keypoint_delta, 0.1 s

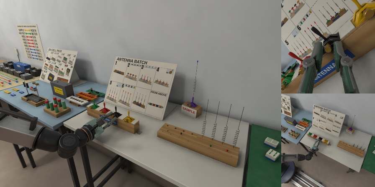R -147 416 659, 55 0 83, 60 69 -40, 19. Base. Camera 476, -1 41 91, 100 2 0

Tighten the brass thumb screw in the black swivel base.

R500500500487526509513474492 B500500500
